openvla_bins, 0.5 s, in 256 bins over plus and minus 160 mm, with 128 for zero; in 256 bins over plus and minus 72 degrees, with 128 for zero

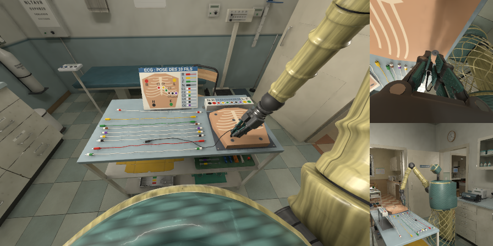R 288 55 683, -39 65 65, 7 73 -68, 14. Base. Head -8 47. Camera 1456, 0 -68 -73

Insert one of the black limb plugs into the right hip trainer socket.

139 140 132 128 129 128 0 128 128 128 128 128
